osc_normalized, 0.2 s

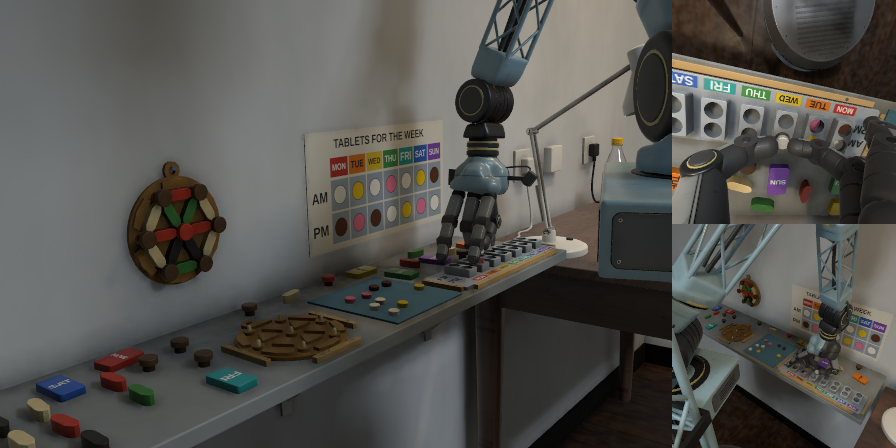R 391 -325 35, 1 12 -99, 18 98 12, 10, tips 0 -19 158, 30 108 170, 0 14 160, -30 105 171. Camera 169 947 340, 37 -91 -19, -93 -37 -4

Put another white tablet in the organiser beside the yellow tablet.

[-0.006, 0.001, -0.022, 0.000, 0.000, 0.000, 1.00, 0.000, 0.000, 0.000, 0.000, 0.000, 0.000, 0.000, 0.000, 0.000, 0.000, 0.016, -0.010]
